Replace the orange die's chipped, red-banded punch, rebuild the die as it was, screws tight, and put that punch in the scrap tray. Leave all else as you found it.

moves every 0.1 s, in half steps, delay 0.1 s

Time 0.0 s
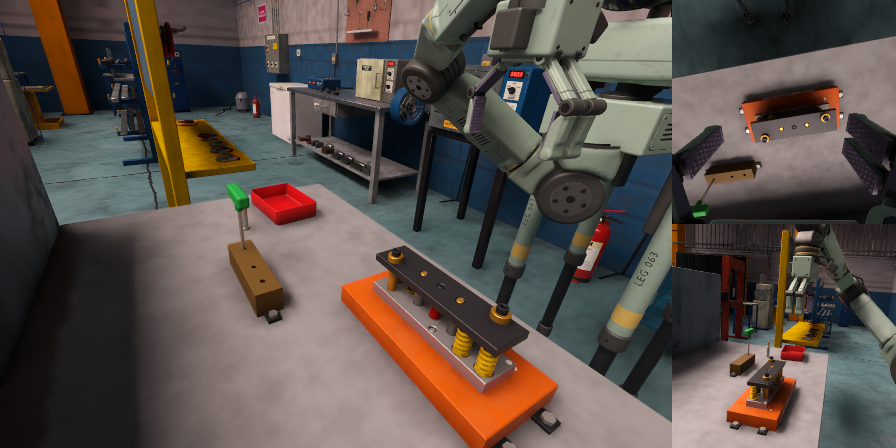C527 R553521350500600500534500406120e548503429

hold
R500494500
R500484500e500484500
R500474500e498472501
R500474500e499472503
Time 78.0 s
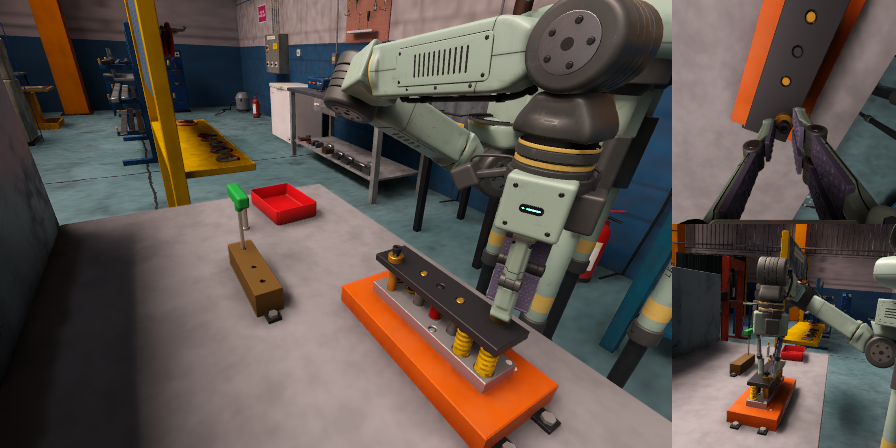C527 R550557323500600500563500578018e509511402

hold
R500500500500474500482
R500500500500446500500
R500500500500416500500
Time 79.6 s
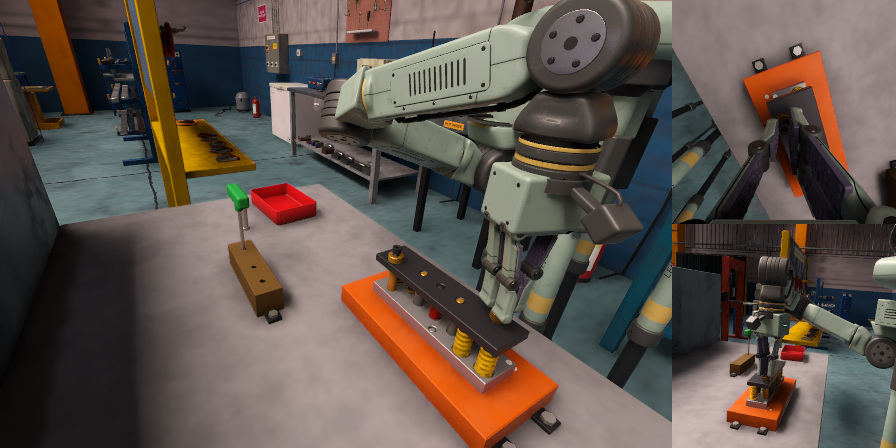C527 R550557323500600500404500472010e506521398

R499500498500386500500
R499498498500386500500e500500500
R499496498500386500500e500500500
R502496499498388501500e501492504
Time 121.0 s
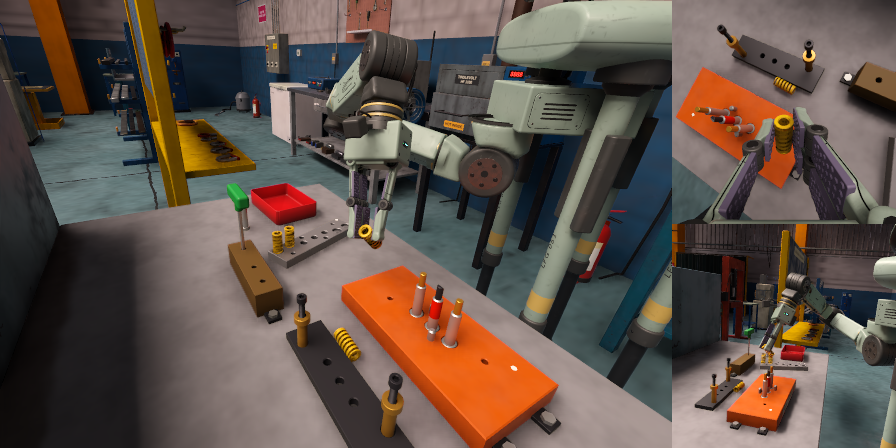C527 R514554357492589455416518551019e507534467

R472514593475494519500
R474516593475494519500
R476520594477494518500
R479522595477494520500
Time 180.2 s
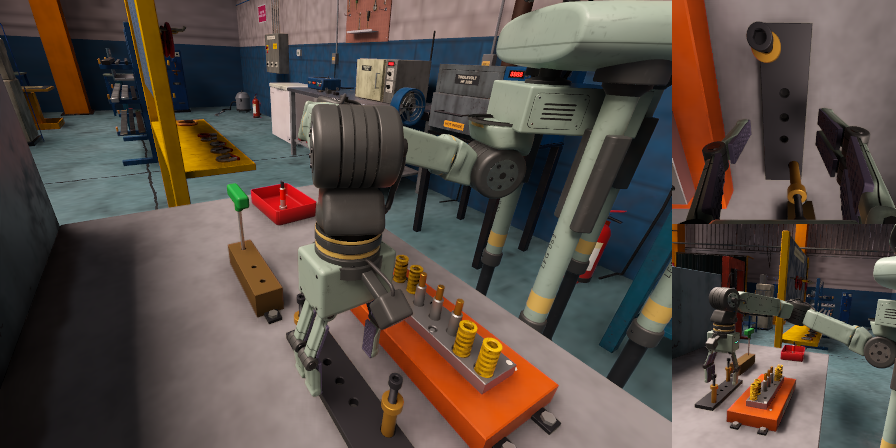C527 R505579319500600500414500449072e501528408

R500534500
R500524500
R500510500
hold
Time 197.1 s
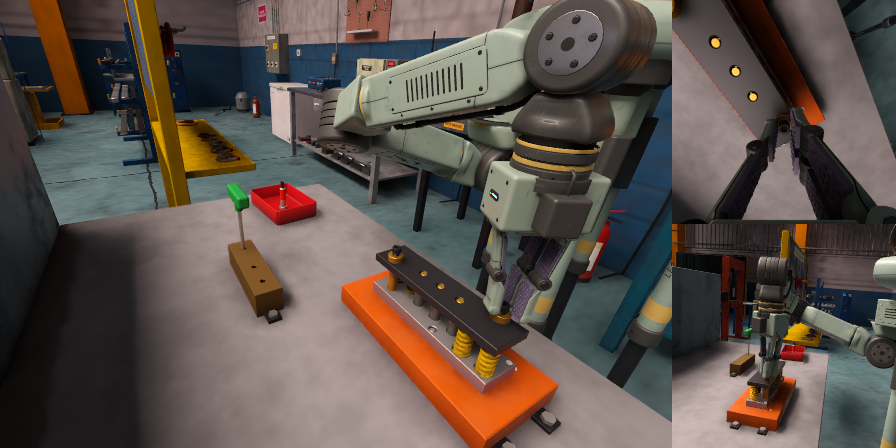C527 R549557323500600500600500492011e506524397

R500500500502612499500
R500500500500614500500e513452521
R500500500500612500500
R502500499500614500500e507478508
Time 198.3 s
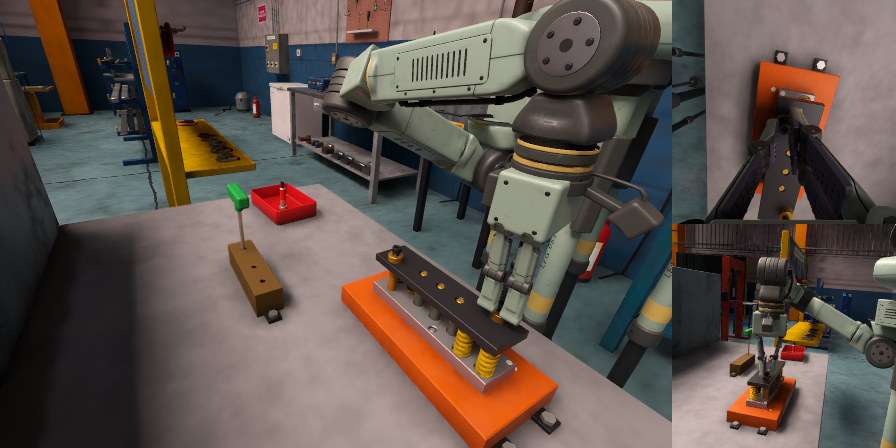C527 R550557323500600500417500444010e509513402

R499500498500614500500e500500500
R499500498500614500500e500498500
R499500498500614500500e499504496
R499500498500614500500e502496499
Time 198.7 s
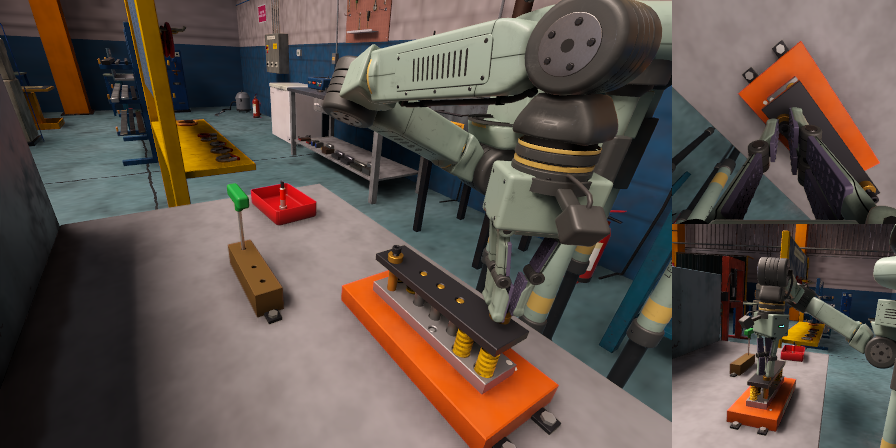C527 R550557323500600500401500514010e509513402

R499500498500614500500e500500500
R499500498500616500500e497504499
R499500498499614498500e500500500
R499500498499614498500e501498502
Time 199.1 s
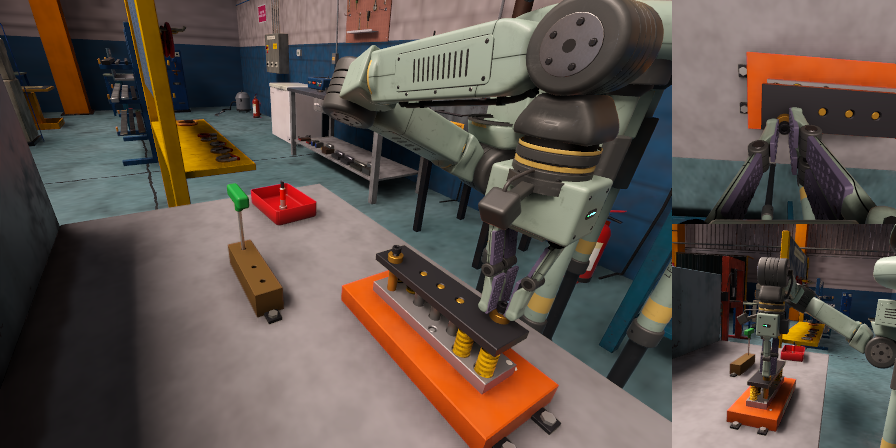C527 R550557323500600500444500583010e509513401

R497500499500612500500e501496504
R500500500500612500500e497506499
R500500500500612500500e501496502
R500500500500606500500
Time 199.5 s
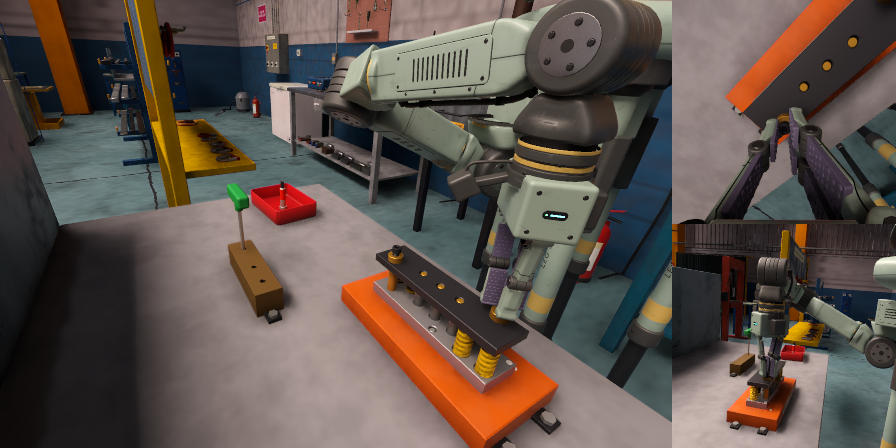C527 R550557323500600500524500597010e509513402

R500500500500568500500
R500500500500524500500
hold
hold
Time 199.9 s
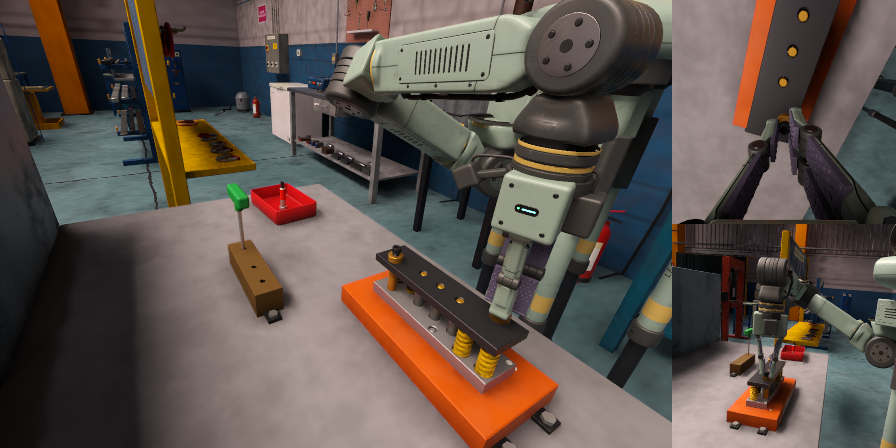C527 R550557323500600500568500573010e510509403

R500500500500478500510
R500500500500452500507
R500500500500422500500e487538485
R499500498500400500500
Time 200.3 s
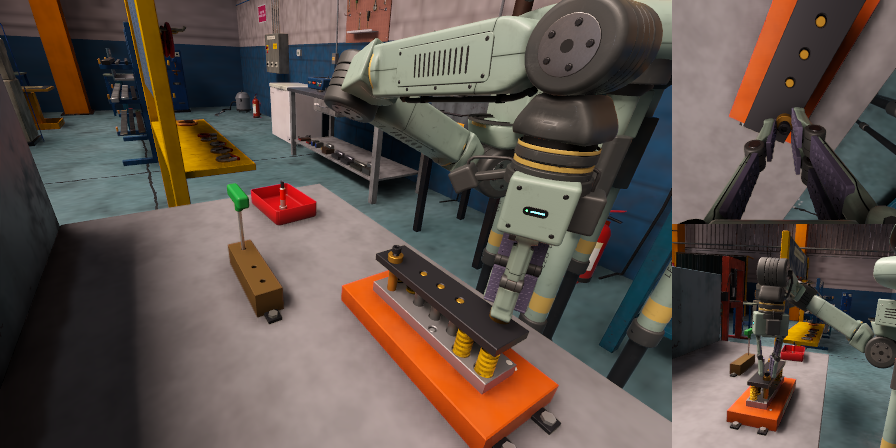C527 R550557323500600500549500587018e509510403

R500500500500390500500
R500500500500386500500
R502500499500386500500
R502500499500386500500e498514492
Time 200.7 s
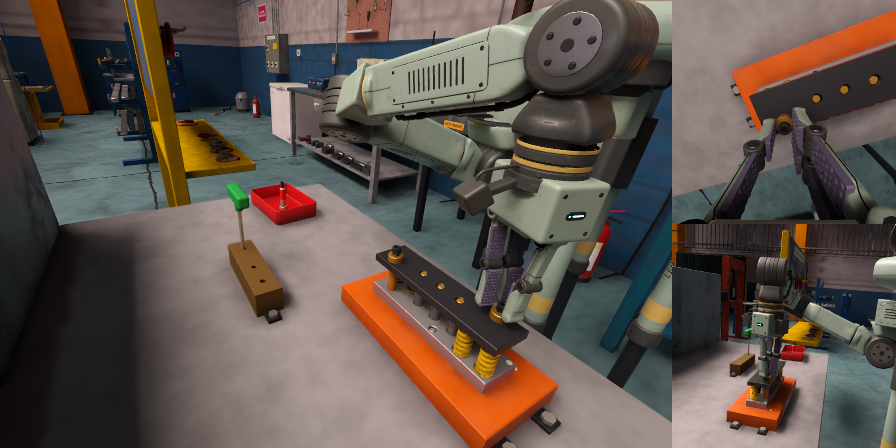C527 R550557323500600500470500595018e507519399

R500500500498390501500e499504498
R499500503499388503500e501496502
R500500500501388502500e500500500
R500500500500386500500e501496502
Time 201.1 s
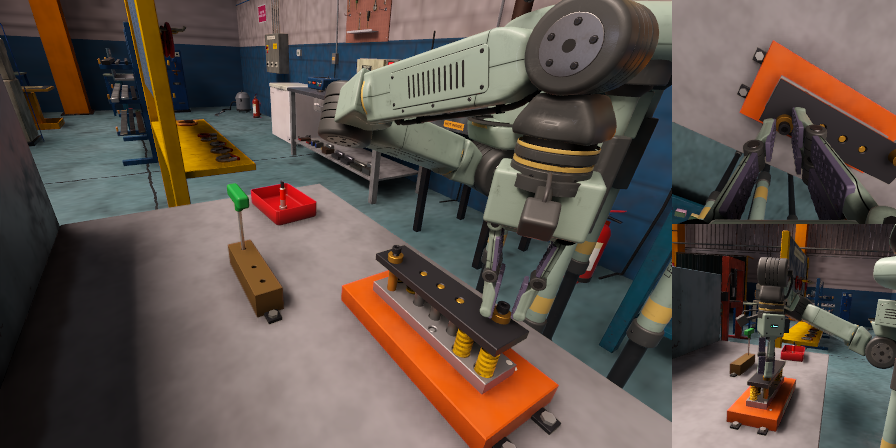C527 R550557323500600500409500542018e506521398

R500500500500388500500e499500503
R501500502500388500500e501496502
R500500500500388500500e500500500
R500500500498386501500e501498502
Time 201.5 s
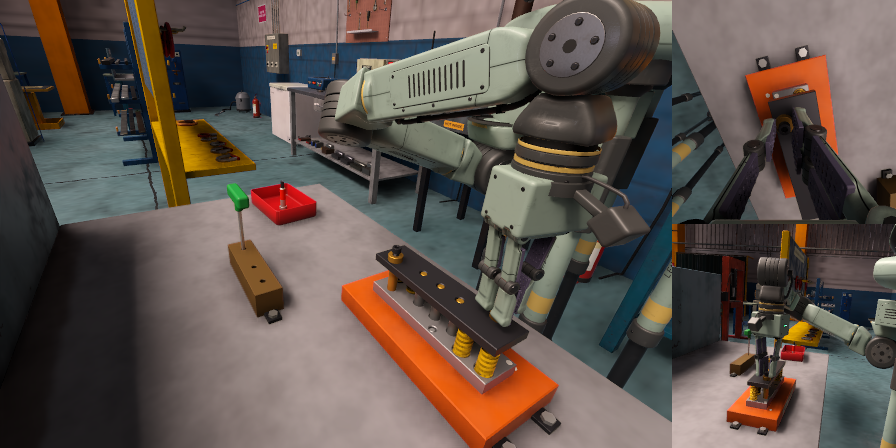C527 R550557323500600500407500462018e506521398

R500500500498386501500e498504501
R500500500500386500500e501496502
R500500500500386500500e499502498
R498500501500388500500e501498502
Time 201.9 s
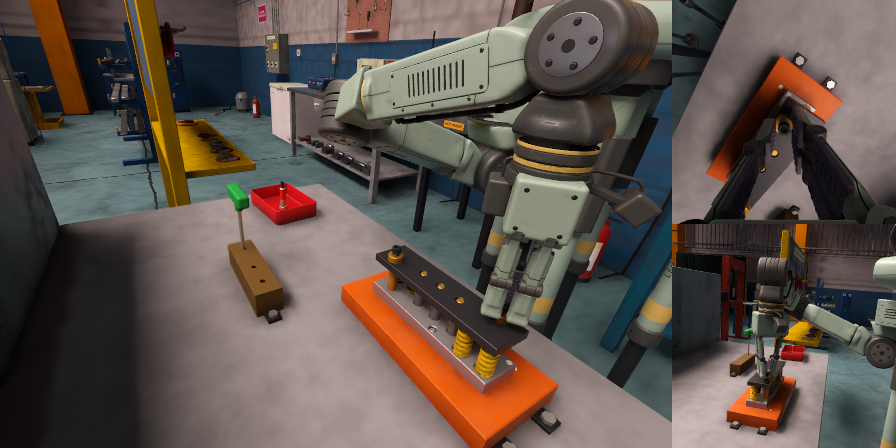C527 R550557323500600500467500406018e506521398

R500500500500388500500e500500500
R500500500499388503500e501496502
R500500500498388501500
R500500500500388500500e500502500
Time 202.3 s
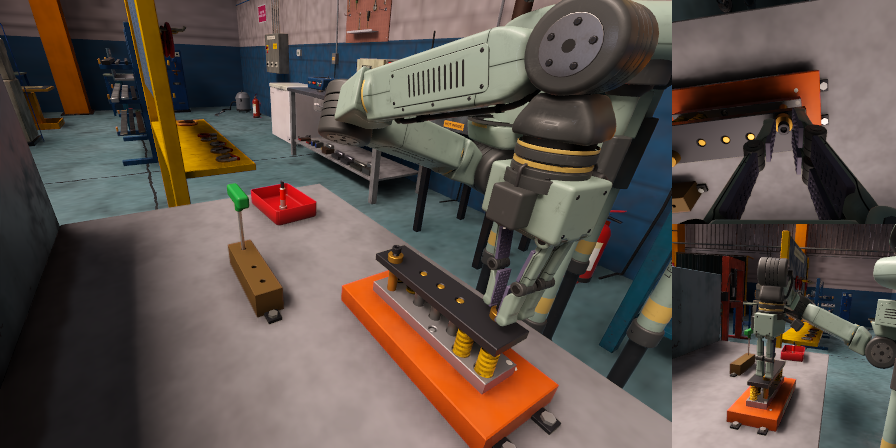C527 R550557323500600500547500412018e506521398

R499500498500386500500e501500497
R498498501501388502500e503492501
R500500500501388502500e499502498
R500500500500394500500
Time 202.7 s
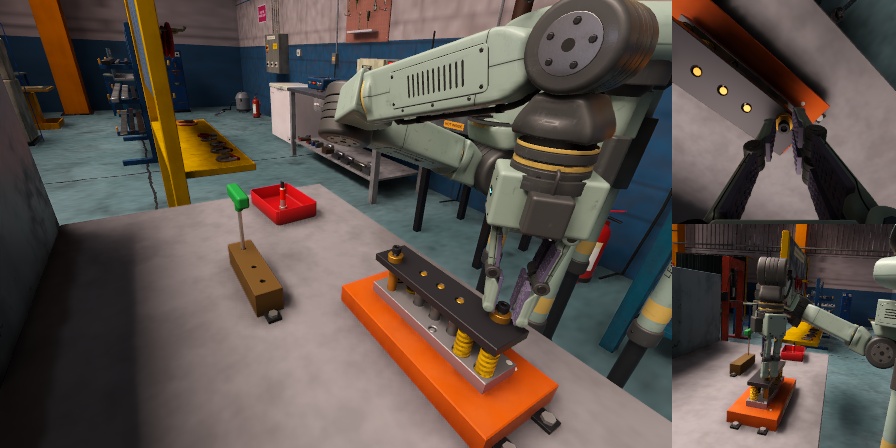C527 R549557323500600500597500475018e506521398

R500500500500432500500
hold
R500500500500496500500
hold
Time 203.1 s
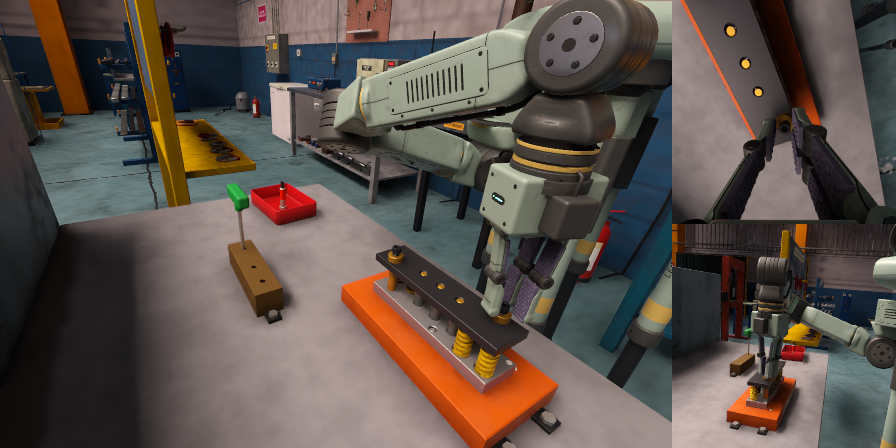C527 R549557323500600500599500516018e506524397

hold
R500500500500522500482
R500500500500548500500
R500500500500578500500
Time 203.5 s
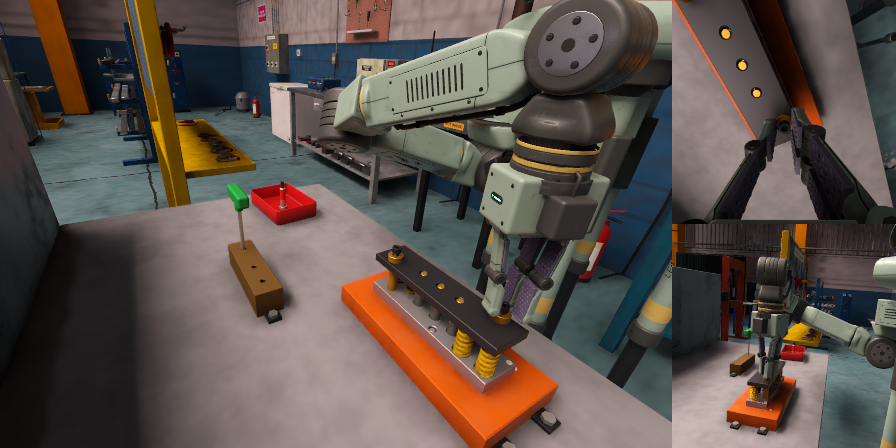C527 R549557323500600500599500511016e506524397

R500500500500600500500
R502500499500612500500
R502500499500612500500
R502500499500614500500e508472512
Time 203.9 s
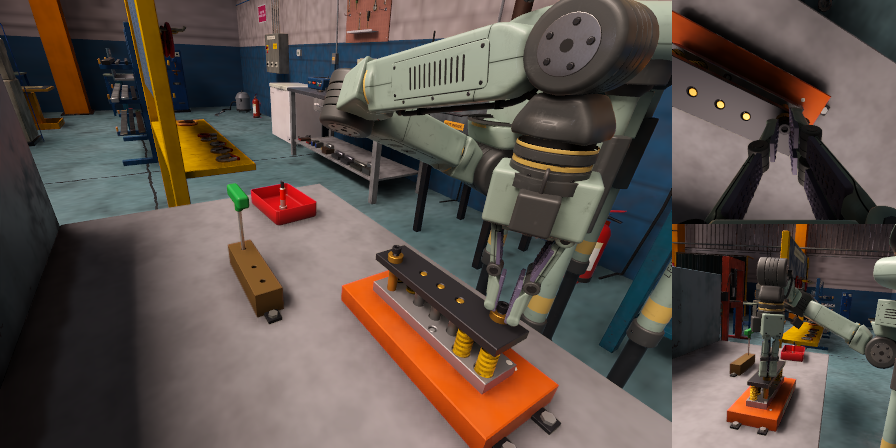C527 R550557323500600500577500437011e507517400

R501500497500612500500e504484507
R501500497500612500500e503494501
R499500498500612500500e501498502
R499500498500614500500e497506499
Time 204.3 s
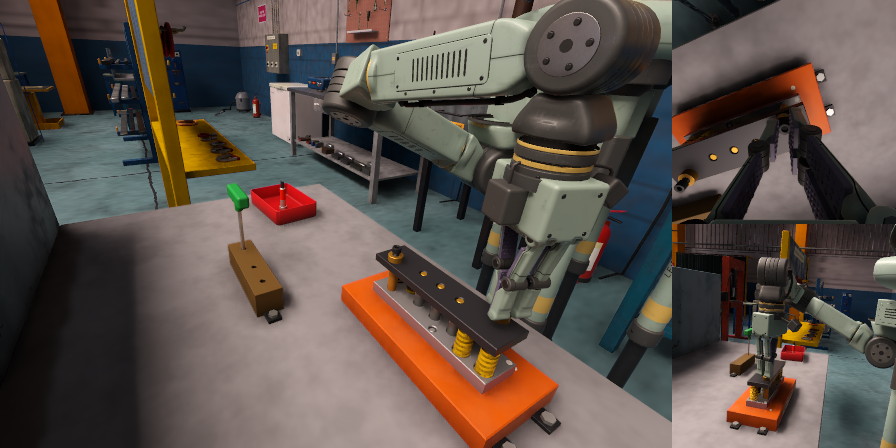C527 R550557323500600500505500400010e509513402

R501500497500612500500e501496502
R501500497500612500500e500500500
R499500498500612500500e500502500
R499500498499612498500e497506499
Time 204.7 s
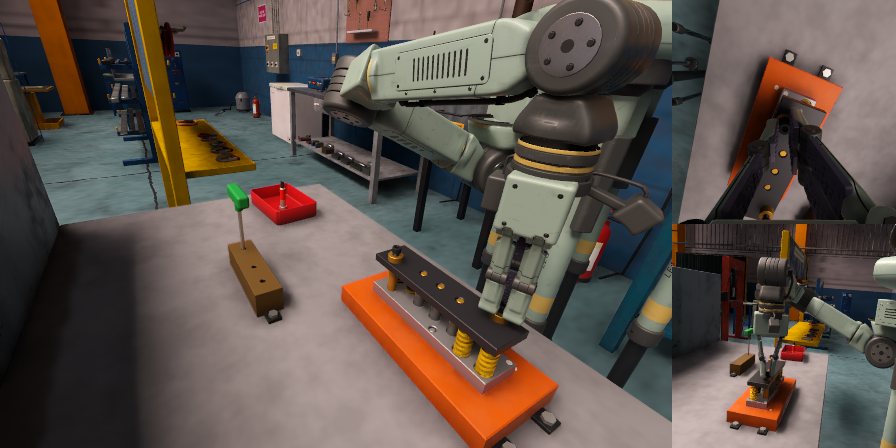C527 R550557323500600500430500429010e509512402

R499500498500614500500e501496502
R499500498500614500500e500498500
R499500498500614500500e499506496
R499500498500614500500e500502500
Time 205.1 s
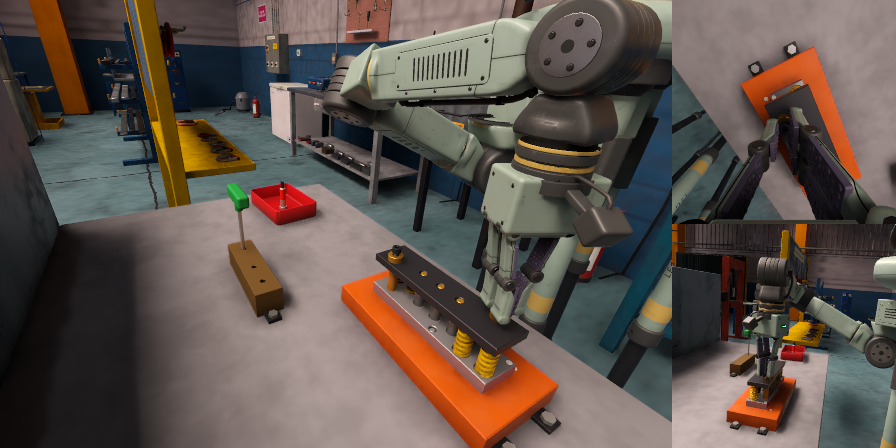C527 R550557323500600500400500504010e509512402

R499500498499612498500e501498502
R499500498499614498500e501496502
R499500498500614500500e497506499
R499500498500614500500e499504498
